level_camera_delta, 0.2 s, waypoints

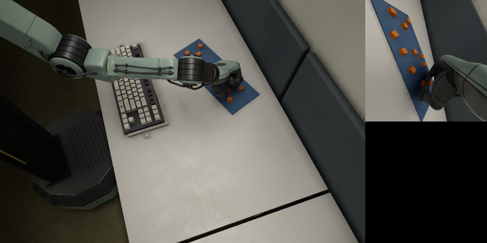R 121 799 509, 37 91 -19, 50 -2 87, 0, tips 23 41 128, 25 69 131, 8 53 79, -13 50 71. Camera 1620, -5 90 44, 100 5 0

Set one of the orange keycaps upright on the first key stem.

R499501499499528500499t501504498i500497498m500500500r500500498
